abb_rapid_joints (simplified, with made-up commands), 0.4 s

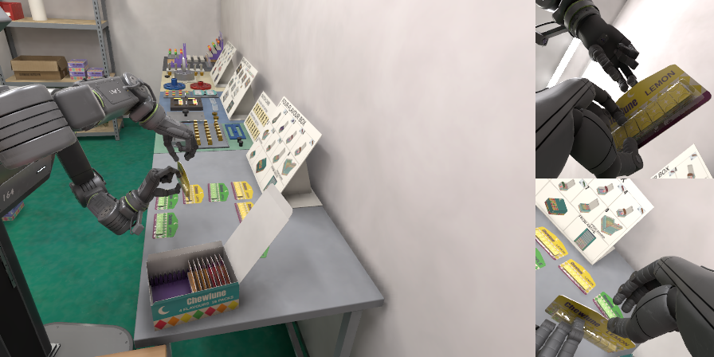R joints 116 12 -98 107 74 -68 78, 461 101 260, 6 4 -100, 91 41 7, 13, tips 12 26 105, 20 53 105, 5 52 105, -8 34 55, -18 33 50. L joints 2 16 -46 118 69 69 -96, 452 122 181, 90 44 0, 0 0 -100, 9, tips 14 -23 91, 15 -51 92, 5 -38 53, -8 -36 47, -19 -35 43. Torso joints 690. Base. Camera 672 -673 643, 1 87 -49, 100 2 6
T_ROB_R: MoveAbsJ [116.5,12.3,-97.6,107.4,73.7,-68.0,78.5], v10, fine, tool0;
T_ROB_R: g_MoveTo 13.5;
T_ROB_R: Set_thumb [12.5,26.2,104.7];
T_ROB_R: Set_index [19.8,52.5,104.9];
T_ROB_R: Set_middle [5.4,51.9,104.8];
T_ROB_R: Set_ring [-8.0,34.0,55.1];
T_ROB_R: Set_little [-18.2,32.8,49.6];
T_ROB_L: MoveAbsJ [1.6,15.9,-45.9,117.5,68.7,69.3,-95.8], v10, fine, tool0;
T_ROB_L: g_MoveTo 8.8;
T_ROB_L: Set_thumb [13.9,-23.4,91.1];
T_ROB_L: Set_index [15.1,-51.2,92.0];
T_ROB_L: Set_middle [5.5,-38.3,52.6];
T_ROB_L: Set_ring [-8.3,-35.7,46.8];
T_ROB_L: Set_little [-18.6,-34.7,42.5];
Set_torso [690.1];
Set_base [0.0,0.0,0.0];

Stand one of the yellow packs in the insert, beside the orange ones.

T_ROB_R: MoveAbsJ [113.3,13.8,-99.0,109.4,69.9,-64.6,77.7], v60, fine, tool0;
T_ROB_R: g_MoveTo 13.6;
T_ROB_R: Set_thumb [12.6,26.1,104.8];
T_ROB_R: Set_index [19.8,52.6,104.9];
T_ROB_R: Set_middle [6.0,52.3,105.1];
T_ROB_R: Set_ring [-8.0,33.3,55.7];
T_ROB_R: Set_little [-17.5,32.5,50.3];
T_ROB_L: MoveAbsJ [1.6,16.0,-45.9,117.6,68.8,69.3,-95.8], v10, fine, tool0;
T_ROB_L: g_MoveTo 0.0;
T_ROB_L: Set_thumb [14.2,-30.2,87.3];
T_ROB_L: Set_index [16.4,-41.8,87.1];
T_ROB_L: Set_middle [5.5,-38.3,52.5];
T_ROB_L: Set_ring [-8.4,-35.8,46.6];
T_ROB_L: Set_little [-18.4,-34.7,42.5];
Set_base [0.1,0.0,0.0];
